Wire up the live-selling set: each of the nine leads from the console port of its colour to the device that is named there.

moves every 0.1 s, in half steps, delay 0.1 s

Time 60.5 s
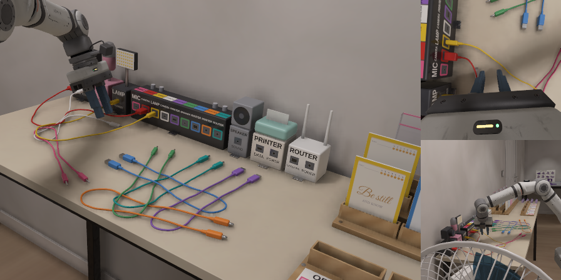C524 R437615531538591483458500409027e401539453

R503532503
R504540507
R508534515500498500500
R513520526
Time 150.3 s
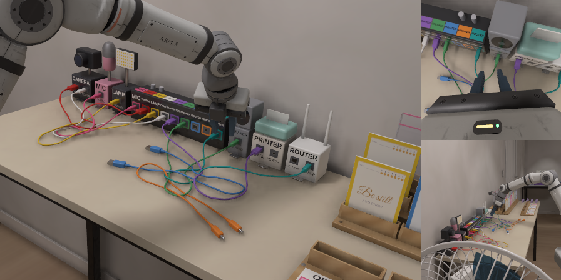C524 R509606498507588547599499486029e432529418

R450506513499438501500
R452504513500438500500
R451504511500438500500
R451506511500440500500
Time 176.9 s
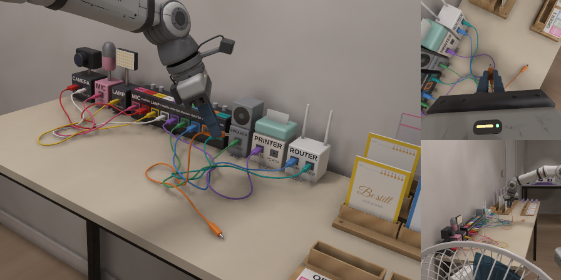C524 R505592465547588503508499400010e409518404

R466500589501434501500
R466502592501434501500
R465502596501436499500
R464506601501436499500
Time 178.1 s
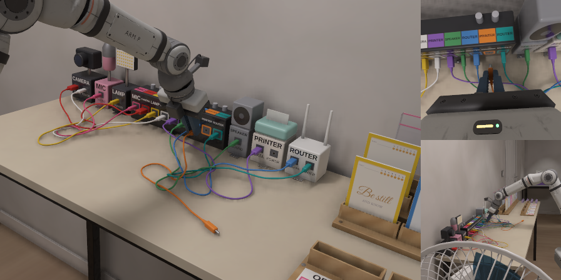C524 R496616513526588539583500444010e424528426

R510510518
hold
hold
R500498500
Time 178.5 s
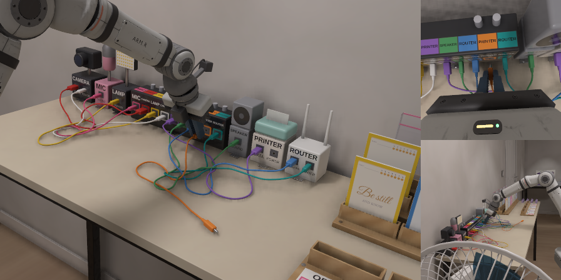C524 R497617515526588539583500444010e425529428

hold
R504500504
R507500507
R506500510
R505498509
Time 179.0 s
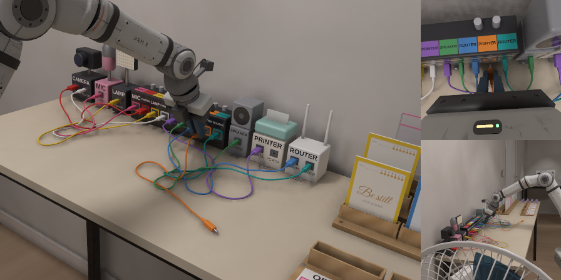C524 R498617516526588539583500444010e426530429

R506498510
R506500510
R506500510
R508500509
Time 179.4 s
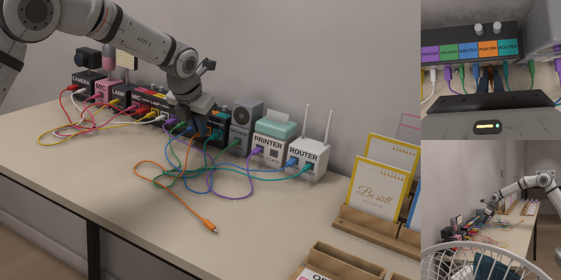C524 R499617518526589538583500444010e427531430

R509500513
R510500515
R513500518503500497500
R514500519
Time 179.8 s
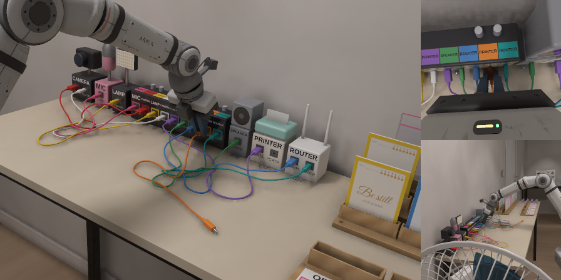C524 R500617519525589537583500444010e428532431

R514500519
R514500519
hold
R512500516
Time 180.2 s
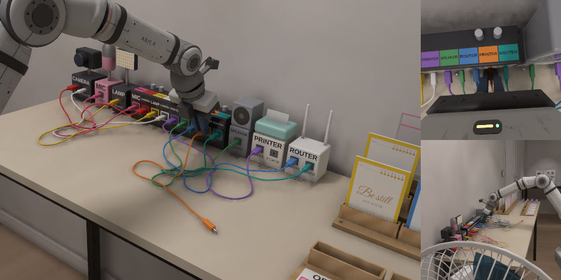C524 R500617519525590537583500444010e429533432

R509500513
R508500509
R504500504
R501500501
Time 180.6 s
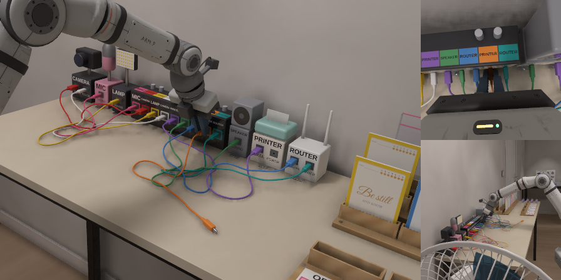C524 R500617519525589538583500444010e428532431

R500500500
hold
hold
R500500500500500500510
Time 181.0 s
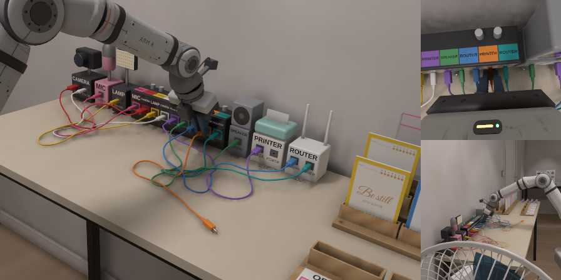C524 R500617519526588539583500444010e428532431

R500500500500500500508
hold
hold
R499494496
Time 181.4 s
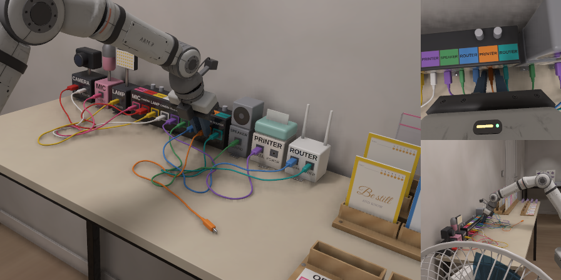C524 R500617519526588539583500444018e428532431

R494470484
R488448465500502500507
R488442436500508500500
R494454409500518500500
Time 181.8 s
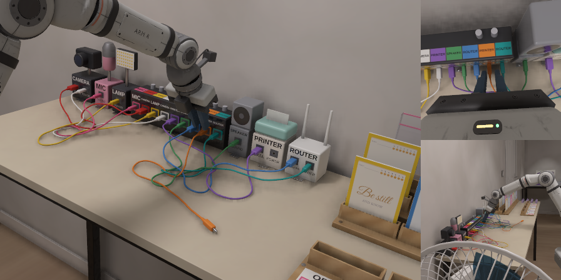C524 R498609512527588538582500442019e423527424

R503476395500538500500
R506494396500554500500
R508506404500562500500
R508506413500564500500
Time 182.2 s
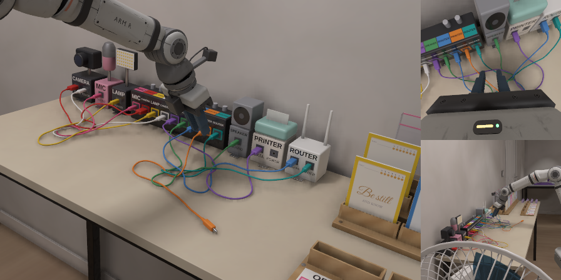C524 R499606491539588527557500418025e415521413

R509506420500562500500
R509504423499562501500
R509504425499562501500
R507504427500564500500
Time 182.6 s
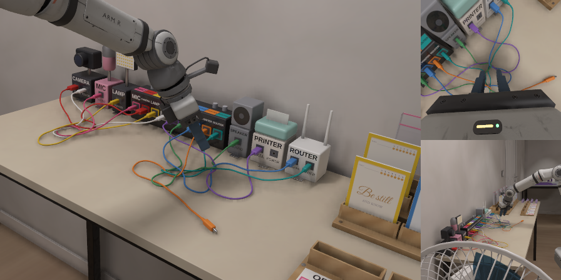C524 R501607474546588508515500401025e413520409

R507506427500564500500
R507504427500562500500
R507504427500562500500
R506504422500562500500
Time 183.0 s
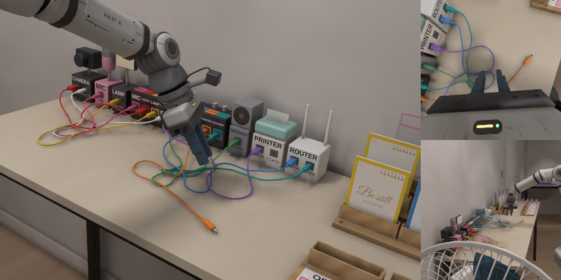C524 R502608458545588487470501405025e413520409

R506506417499562501500
R506510414499560501500
R508520415500556500500
R507528421500546500500
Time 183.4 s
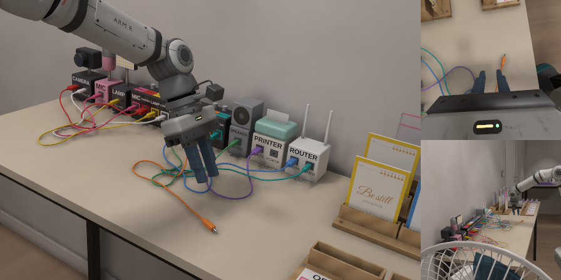C524 R504610441534589469432500426025e416520408

R506534438500532500500
R504534456499518499500
R501524477
hold
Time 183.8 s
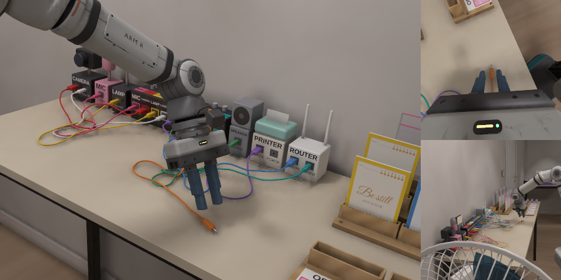C524 R505617431529588463421500438025e419521407

R501500501500500500500
R500498503
R500504500500502500497
R500522500501506501500
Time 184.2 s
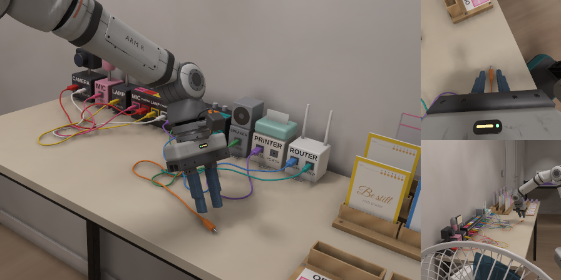C524 R505617431529588463421500439025e420521407

R501540501501510501500
R503542503
R501532501
R500516500
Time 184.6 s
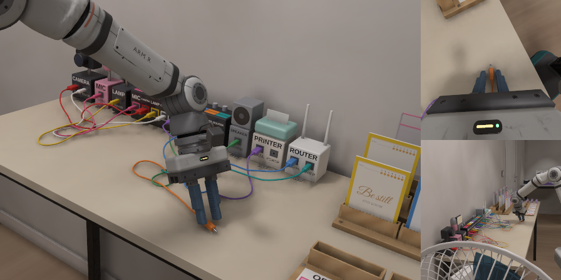C524 R505625431527589462418500442022e424523410

hold
R500500500500500500478
hold
hold
hold
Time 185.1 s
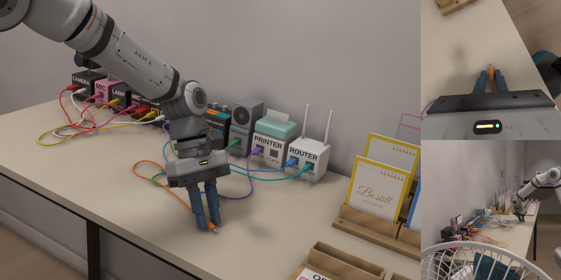C524 R505626431527589462418500442011e424523410

hold
hold
hold
R500492500
R500480500
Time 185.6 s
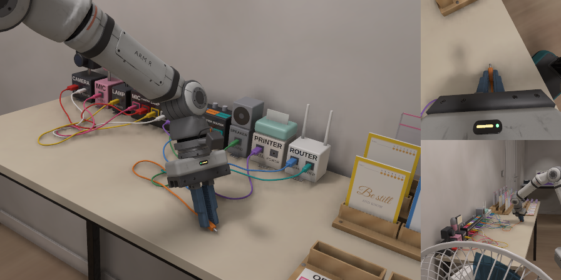C524 R505625431527589462418500442010e424523410

R499462499
R499448499
R499454499
R500476500
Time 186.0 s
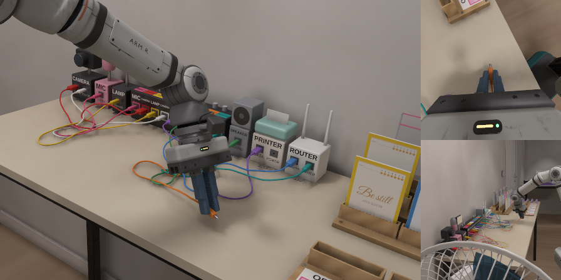C524 R505616431527589462418500442010e420521408

hold
hold
R501494501500498500500
R509464513500480500500
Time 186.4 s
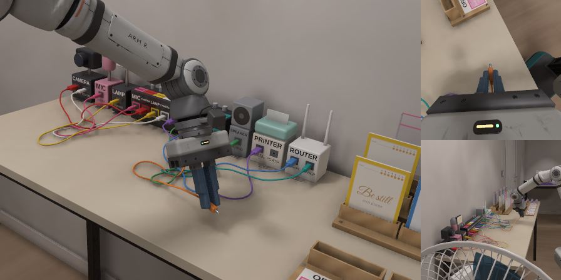C524 R505615431527589462418500442010e420521408

R515434526500458500500
R518422535500444500500
R522430540500438500500
R524442545500436500500
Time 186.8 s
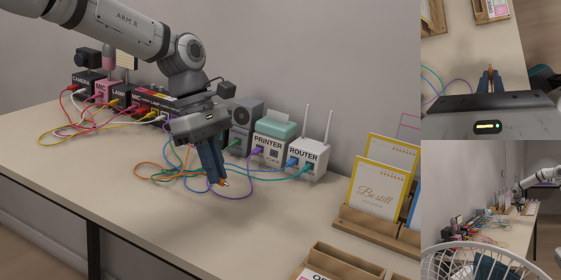C524 R509601438539589475445500416010e414519404

R527454548500436500500
R530466551500436500500
R529476554500434500500
R529484554501434499500
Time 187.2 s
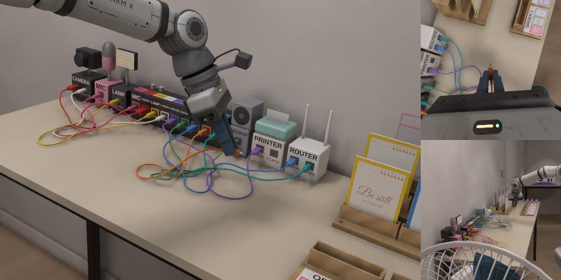C524 R515593449546589495489500401010e413518403

R531492556500434497500
R531498558499434499500
R532500560500434500500
R535502563500434500500
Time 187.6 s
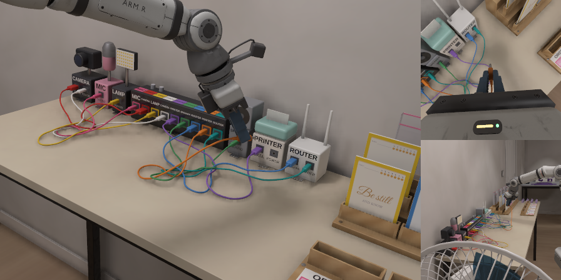C524 R521592461543589517537500407010e418520405

R536508564501434499500
R537526569501434499500
R539542567501438499500
R535566560500452500500
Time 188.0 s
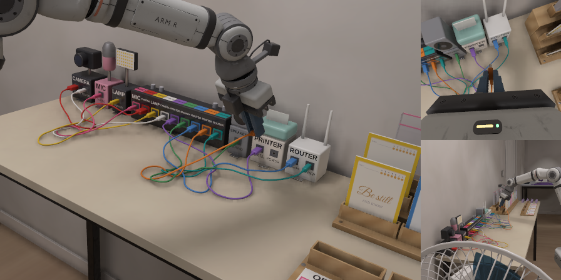C524 R529597475531588535575500433010e431526411

R528584547500470500500
R523582538
R519570531
R518546529
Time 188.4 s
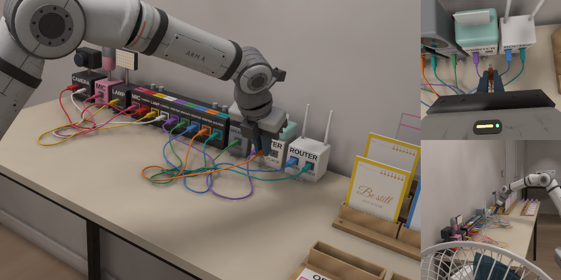C524 R535613484526588539583501444010e442534417

R518526527
R510510518
hold
R500498500
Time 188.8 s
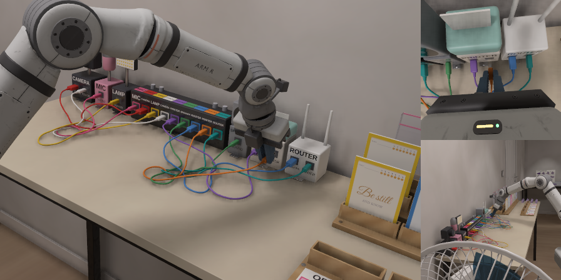C524 R537617488526588539583500444010e445537420

hold
hold
R503500503
R505500506
R506500510
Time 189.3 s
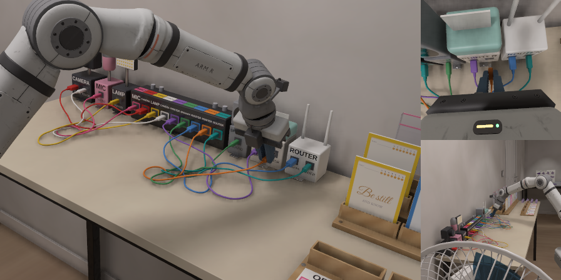C524 R538617489526588539583500444010e446538421

R506500510
R506498510
R505498509
R505500509
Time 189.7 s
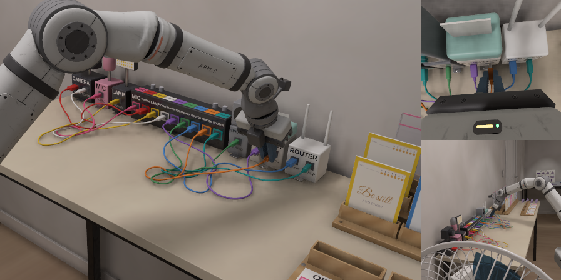C524 R539617491526588539583501444010e447539422

R509500510
R511500512
R510500515
R512500516
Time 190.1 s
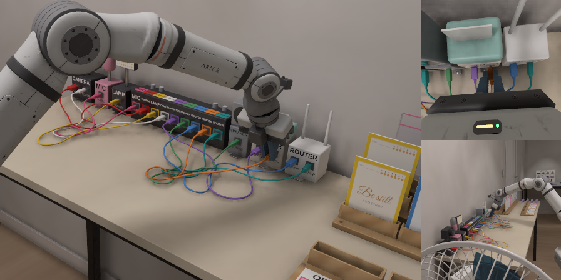C524 R539617492525589538583501444010e449540423

R514500519
R514500519
R514500519
hold
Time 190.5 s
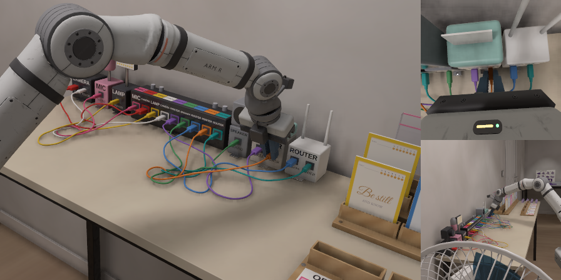C524 R540617493524589538583501444010e450542424

R513502518
R511502512
R508502509
R504500504
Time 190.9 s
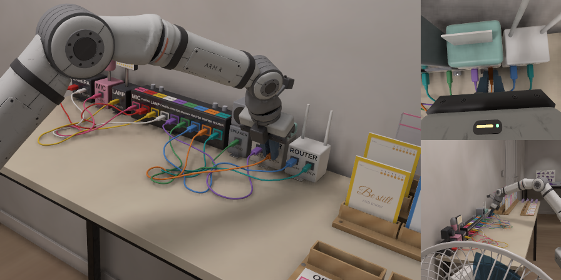C524 R540617493525589538583501444010e449541424

R501500501
R501500499
hold
hold
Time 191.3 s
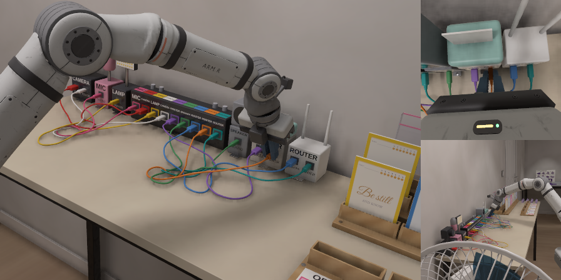C524 R540617493526588539583501444010e448540423

hold
R501500499500500500510
R501500499500500500508
hold
hold
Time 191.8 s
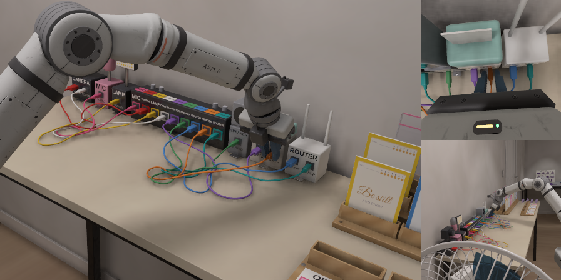C524 R540617492526588539583501444018e449540423

R493484493
R486456481
R474426462499500499540
R462410443499500499540
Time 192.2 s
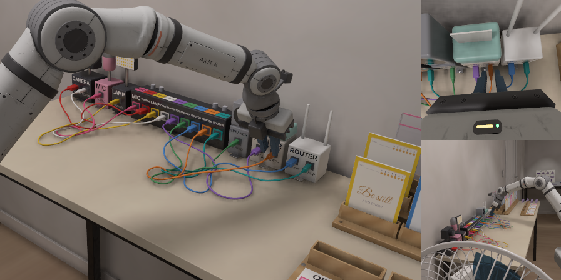C524 R537609488526588539583500444018e444536420

R452406428500500500540
R445410417501500501540
R444422419
R448432423
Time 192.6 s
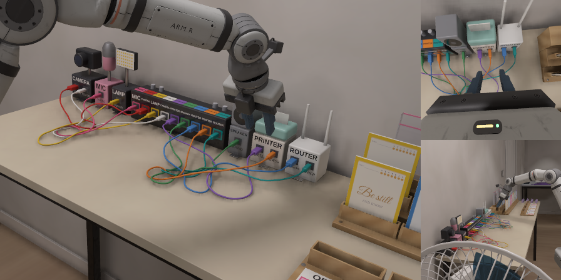C524 R527590472526588540583500444047e429524408

R454442434
R463452447
R475468463
R490486482
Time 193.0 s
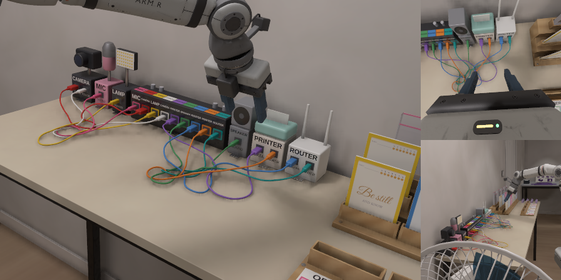C524 R519580461526588540583500444060e418520400

hold
R501500501
hold
hold
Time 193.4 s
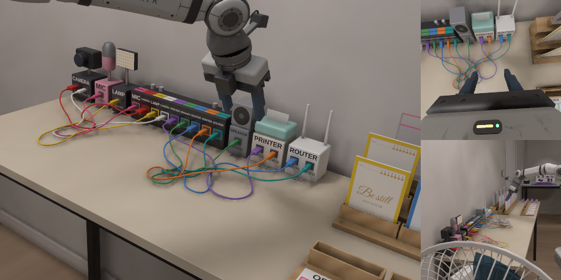C524 R518579460526588539583501444060e418520400

hold
hold
hold
hold
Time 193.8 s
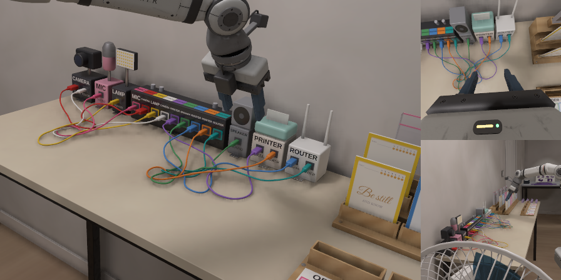C524 R518579460526588539583501444060e418520400

hold
hold
hold
hold
